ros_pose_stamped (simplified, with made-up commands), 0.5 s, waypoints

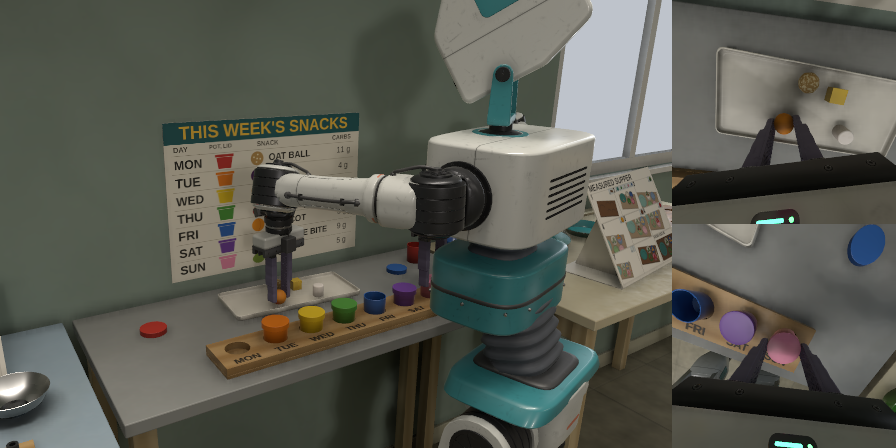R 299 -175 70, -3 0 -100, 0 -100 0, 58. L 564 98 28, 1 0 -100, 0 -100 0, 33. Base. Camera -425 1019 633, 63 -72 -30, -75 -66 2
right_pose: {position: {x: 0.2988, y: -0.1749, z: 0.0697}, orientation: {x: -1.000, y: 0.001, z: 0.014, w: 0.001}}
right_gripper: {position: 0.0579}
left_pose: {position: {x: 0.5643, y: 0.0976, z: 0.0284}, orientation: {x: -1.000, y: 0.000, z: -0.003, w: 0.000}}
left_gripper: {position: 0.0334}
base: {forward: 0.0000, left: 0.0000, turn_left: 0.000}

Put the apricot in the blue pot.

right_pose: {position: {x: 0.2991, y: -0.1751, z: 0.0647}, orientation: {x: -1.000, y: 0.001, z: 0.001, w: 0.003}}
right_gripper: {position: 0.0481}
left_pose: {position: {x: 0.5643, y: 0.0975, z: 0.0286}, orientation: {x: -1.000, y: 0.000, z: -0.003, w: 0.001}}
left_gripper: {position: 0.0311}
